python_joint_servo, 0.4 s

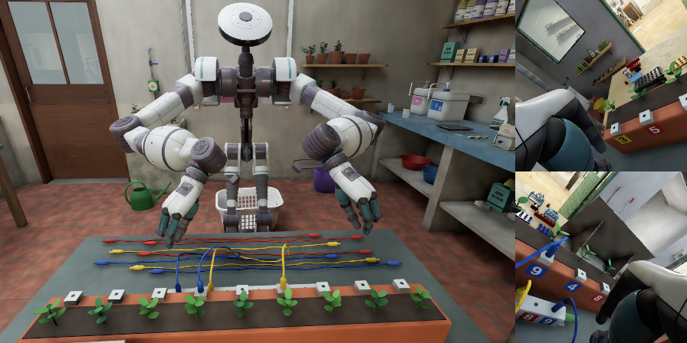R joints 88 34 -73 91 20 -93 71, 859 -211 156, 8 -30 -95, 90 -40 20, 2, tips 21 42 153, 24 75 155, 8 54 93. L joints 88 39 -66 90 21 -89 63, 886 294 201, 9 29 -95, -89 -40 -21, 3, tips 21 -41 153, 24 -74 155, 9 -54 93. Torso joints 481. Base. Camera 1457 -15 602, -92 5 -39, 5 100 0
right.servo_j([1.536, 0.600, -1.276, 1.597, 0.341, -1.625, 1.247])
right.gripper.move(0.002)
right.move_thumb(0.021, 0.042, 0.153)
right.move_index(0.024, 0.075, 0.155)
right.move_middle(0.008, 0.054, 0.093)
left.servo_j([1.529, 0.689, -1.154, 1.569, 0.361, -1.547, 1.107])
left.gripper.move(0.003)
left.move_thumb(0.021, -0.041, 0.153)
left.move_index(0.024, -0.074, 0.155)
left.move_middle(0.009, -0.054, 0.093)
torso.move(0.481)
base.move(0.000, 0.000, 0.000)

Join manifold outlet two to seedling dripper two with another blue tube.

right.servo_j([1.575, 0.608, -1.427, 1.611, 0.261, -1.677, 1.093])
right.move_thumb(0.022, 0.041, 0.153)
right.move_index(0.023, 0.075, 0.155)
right.move_middle(0.008, 0.055, 0.093)
left.servo_j([1.518, 0.785, -1.279, 1.624, 0.255, -1.536, 0.946])
